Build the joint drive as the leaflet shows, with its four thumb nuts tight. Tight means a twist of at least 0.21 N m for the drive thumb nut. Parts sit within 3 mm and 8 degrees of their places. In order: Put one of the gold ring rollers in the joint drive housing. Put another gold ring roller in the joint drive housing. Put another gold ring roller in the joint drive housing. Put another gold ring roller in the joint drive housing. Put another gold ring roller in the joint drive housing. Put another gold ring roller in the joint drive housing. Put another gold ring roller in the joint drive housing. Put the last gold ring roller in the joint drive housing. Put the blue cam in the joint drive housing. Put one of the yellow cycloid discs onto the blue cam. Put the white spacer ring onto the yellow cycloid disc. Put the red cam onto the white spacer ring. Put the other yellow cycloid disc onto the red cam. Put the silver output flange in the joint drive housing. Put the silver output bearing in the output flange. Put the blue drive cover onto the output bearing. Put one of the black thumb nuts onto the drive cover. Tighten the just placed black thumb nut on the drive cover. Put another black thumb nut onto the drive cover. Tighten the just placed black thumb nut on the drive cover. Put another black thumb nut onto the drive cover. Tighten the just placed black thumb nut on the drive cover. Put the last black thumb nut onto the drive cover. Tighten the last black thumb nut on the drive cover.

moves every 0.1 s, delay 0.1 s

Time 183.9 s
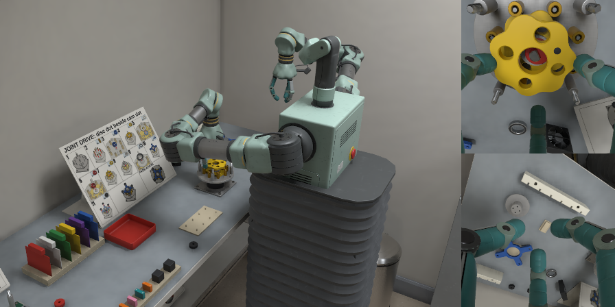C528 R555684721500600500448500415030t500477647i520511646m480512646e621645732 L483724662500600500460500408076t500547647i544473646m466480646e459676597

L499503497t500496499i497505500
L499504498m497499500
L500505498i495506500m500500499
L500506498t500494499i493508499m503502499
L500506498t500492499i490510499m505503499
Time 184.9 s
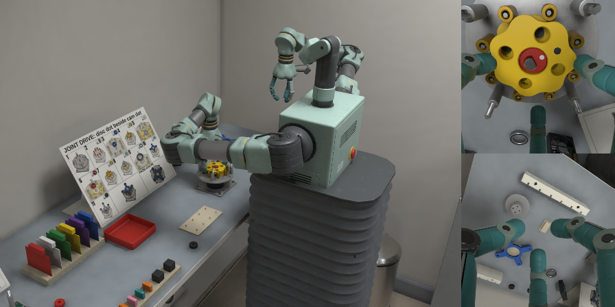C528 R555684721500600500448500415030t500477647i520511646m480512646e621645732 L483728662502600497456498410076t500547647i544473646m466480646e459678597

Li497505500m496498500
hold
R498498500t500499500i501501500m499500500 L500499499t500498500i498502500m499500500
R494499504 Lt500499500i499500500m502501500
R486500511t500498500i502502500m498501500 L499499499t500502500i501499500m501500500
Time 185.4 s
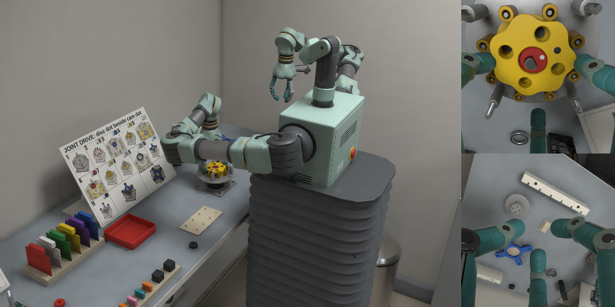C528 R555684721500600500448500415031t500476647i520512646m480512646e621645732 L483728662502600497456498410079t500547647i545472647m462479646e459678597

R477501520 Lt500503500i503499500m499499500
R470509527t500497500i503502500m497502500 L499496500t500504500i504499500m497498500
R467522529 L500491500t500506500i505498500m491495500
R470538526 L500486499t500504500i503499500m491495500
R477551520 L501484499i500501500
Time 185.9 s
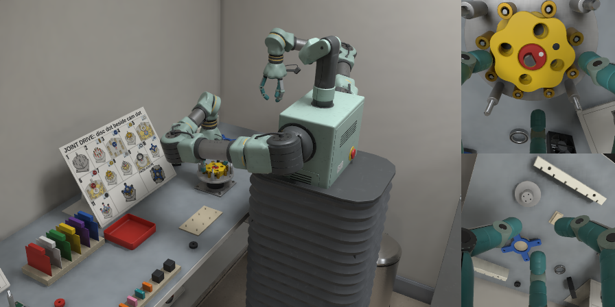C528 R545688730501600500448500415038t500473647i523514646m477513646e614644733 L482727662502600497456498410089t500553647i549470647m458476647e459677597

R485559513t500499500 L500479497i497503500
R492563507 L500472494
R496563503 L497466484501501501500
R499559500500500501500 L493465467
R500549498e497514501 L489469451501501501500
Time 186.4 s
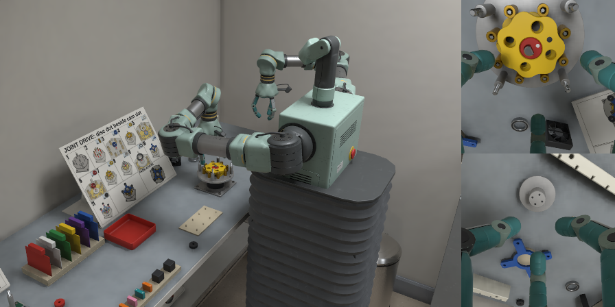C528 R540712736501600500448500415040t500472647i524514646m476514646e610652735 L482718660501600498456499410092t500554647i547473647m454473646e458671597

R500535497e497509501 L486474439501501501500
R500521497 L484477433501502501500
R500509498 L484478431
R501503499 L484479431501502500500
L485480431
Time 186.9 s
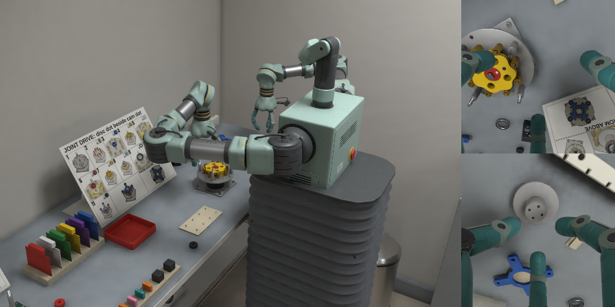C528 R539724735500600500448500415040t500472647i524514646m476514646e609656736 L475708636500600500454500411092t500554647i547473647m454473646e449665576

L484480431500502500500
L484480431
L484480431499502500500
L484479431
L484480431500502500500
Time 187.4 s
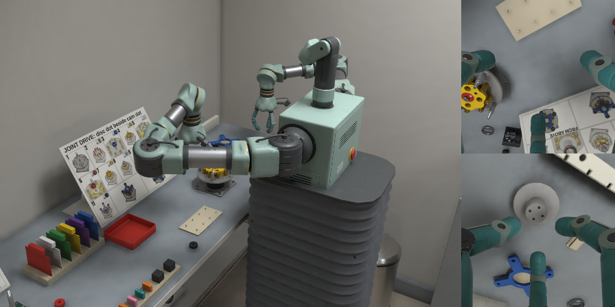C528 R540725735500600500448500415040t500472647i524514646m476514646e610656736 L468700609500600500452500412092t500554647i547473647m454473646e446660548

L484479431500502500500
L485480431
L484480431499502500500
L485480431
L484480431499502500500
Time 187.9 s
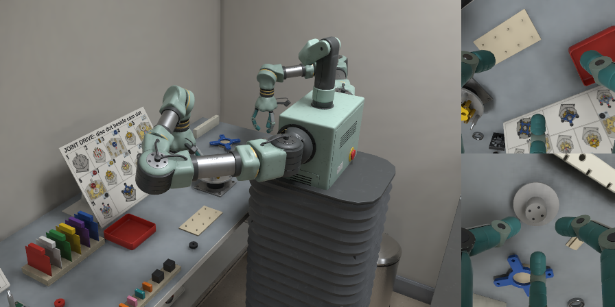C528 R540724735500600500448500415040t500472647i524514646m476514646e610656736 L461692582500600501450500413092t500554647i547473647m454473646e454655518

L485480434
L486481437
L488484447500501500500
L492488460
L495492475
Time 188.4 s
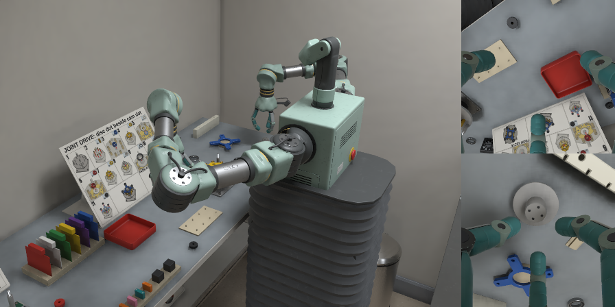C528 R540724735500600500448500415040t500472647i524514646m476514646e609656736 L455685558500600501448501414092t500554647i547473647m454473646e468652495

L498496487499501500500
hold
hold
hold
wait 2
L501498500
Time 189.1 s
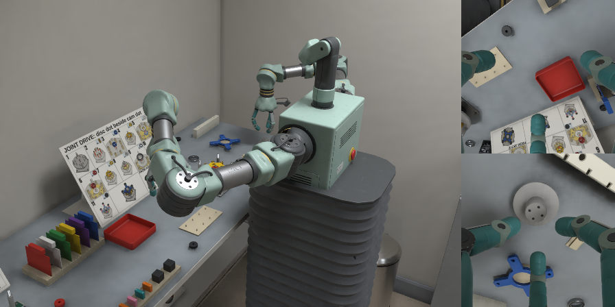C528 R539724735500600500448500415040t500472647i524514646m476514646e609656736 L454684553500600500448500415092t500554647i547473647m454473646e472652491

hold
hold
L501499500
L501499500
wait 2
R501503500
R502507500
R504517501
R506525501
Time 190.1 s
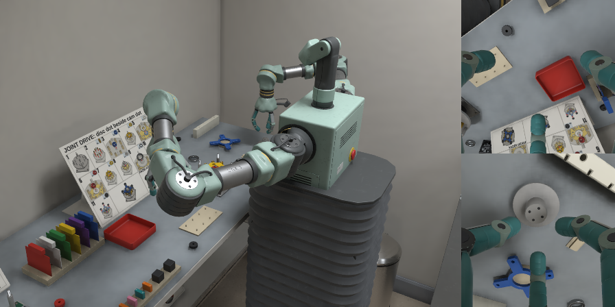C528 R540726735500600500448500415040t500472647i524514646m476514646e609657736 L454684553500600500448500415092t500554647i547473647m454473646e471652491

R506531501
R504532501
R502527500
R501520499
hold
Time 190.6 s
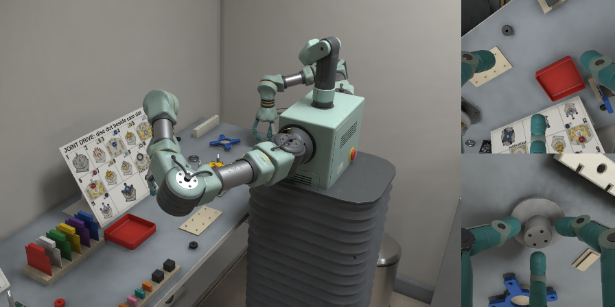C528 R541738736500600500448500415040t500472647i524514646m476514646e609661736 L454684553500600500448500415092t500554647i547473647m454473646e471652491

R501504499
hold
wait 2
Rt500505500i497498500m504498500
hold
Rt500505500i497498500m504498500
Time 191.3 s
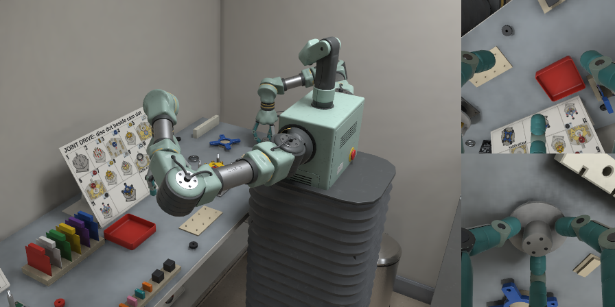C528 R541740736500600500448500415036t500474647i523513646m477513646e609662736 L454684553500600500448500415092t500554647i547473647m454473646e471652491

Rt500505500i497498500m504498500
Rt500505500i497498500m504498500
Rt500505500i497498500m504498500
Rt500499500i496498501m499500500
Rt500502499i499499500m502498499
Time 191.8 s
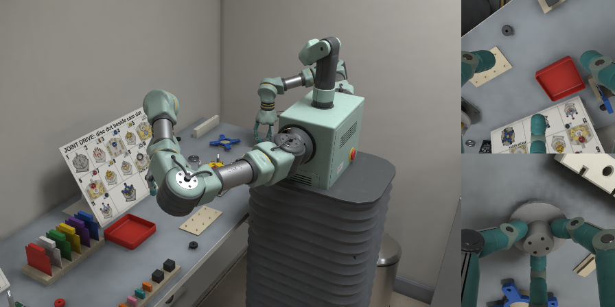C528 R541740736500600500448500415027t500480647i519511646m481511647e609662736 L454684553500600500448500415092t500554647i547473647m454473646e471652491

Rt500506498i495497498m507496497
Rt500508497i493496496m510495496
Rm509495496
hold
hold
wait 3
